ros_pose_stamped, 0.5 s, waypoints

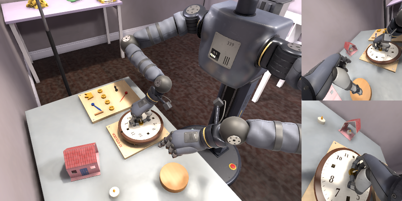R 473 -81 28, 0 0 -100, 96 -28 0, 8, tips 14 31 106, 20 62 107, 6 45 63, -10 43 56, -22 42 51. L 487 162 155, -2 -27 -96, -79 59 -16, 64, tips 15 7 124, 15 -99 126, 6 -44 74, -10 -40 66, -22 -39 59. Base. Camera 787 428 726, -43 -60 -68, -82 58 1
right_pose: {position: {x: 0.4728, y: -0.0811, z: 0.0284}, orientation: {x: -0.800, y: -0.600, z: 0.000, w: 0.002}}
right_gripper: {position: 0.0078}
right_thumb: {thumb_x: 0.0136, thumb_y: 0.0306, thumb_z: 0.1061}
right_index: {index_x: 0.0196, index_y: 0.0622, index_z: 0.1074}
right_middle: {middle_x: 0.0065, middle_y: 0.0446, middle_z: 0.0626}
right_ring: {ring_x: -0.0102, ring_y: 0.0435, ring_z: 0.0558}
right_little: {little_x: -0.0220, little_y: 0.0421, little_z: 0.0509}
left_pose: {position: {x: 0.4869, y: 0.1624, z: 0.1547}, orientation: {x: 0.434, y: -0.890, z: 0.120, w: 0.067}}
left_gripper: {position: 0.0638}
left_thumb: {thumb_x: 0.0150, thumb_y: 0.0074, thumb_z: 0.1244}
left_index: {index_x: 0.0148, index_y: -0.0990, index_z: 0.1258}
left_middle: {middle_x: 0.0061, middle_y: -0.0438, middle_z: 0.0743}
left_ring: {ring_x: -0.0102, ring_y: -0.0400, ring_z: 0.0659}
left_little: {little_x: -0.0217, little_y: -0.0394, little_z: 0.0594}
base: {forward: 0.0000, left: 0.0000, turn_left: 0.000}

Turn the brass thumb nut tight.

right_pose: {position: {x: 0.4719, y: -0.0821, z: 0.0283}, orientation: {x: -0.831, y: -0.557, z: 0.002, w: 0.000}}
right_gripper: {position: 0.0000}
right_thumb: {thumb_x: 0.0217, thumb_y: 0.0515, thumb_z: 0.0946}
right_index: {index_x: 0.0221, index_y: 0.0413, index_z: 0.0942}
right_middle: {middle_x: 0.0065, middle_y: 0.0446, middle_z: 0.0625}
right_ring: {ring_x: -0.0103, ring_y: 0.0437, ring_z: 0.0555}
right_little: {little_x: -0.0216, little_y: 0.0422, little_z: 0.0511}
left_pose: {position: {x: 0.4868, y: 0.1619, z: 0.1548}, orientation: {x: 0.434, y: -0.890, z: 0.120, w: 0.067}}
left_gripper: {position: 0.0643}
left_thumb: {thumb_x: 0.0149, thumb_y: 0.0076, thumb_z: 0.1248}
left_index: {index_x: 0.0147, index_y: -0.1012, index_z: 0.1250}
left_middle: {middle_x: 0.0061, middle_y: -0.0438, middle_z: 0.0742}
left_ring: {ring_x: -0.0102, ring_y: -0.0400, ring_z: 0.0658}
left_little: {little_x: -0.0214, little_y: -0.0395, little_z: 0.0594}
